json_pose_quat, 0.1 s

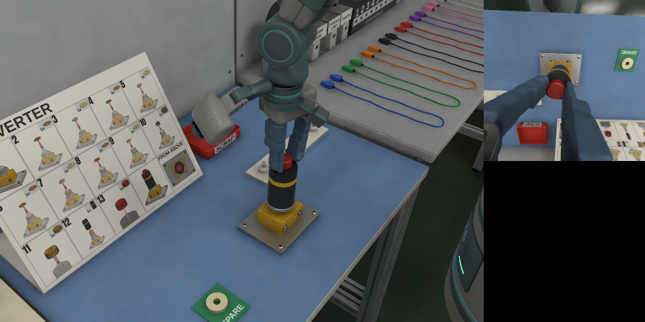R 507 -46 172, 0 0 -100, 55 83 0, 28. Base. Camera 334 632 748, 26 -73 -64, -94 -34 1
{"arm": {"position": [0.507, -0.046, 0.172], "rotation": [0.001, -0.290, -0.957, -0.001], "gripper": 0.028}, "base": [0.000, 0.000, 0.000]}

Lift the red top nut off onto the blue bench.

{"arm": {"position": [0.503, -0.044, 0.172], "rotation": [-0.001, -0.141, -0.990, 0.002], "gripper": 0.018}}
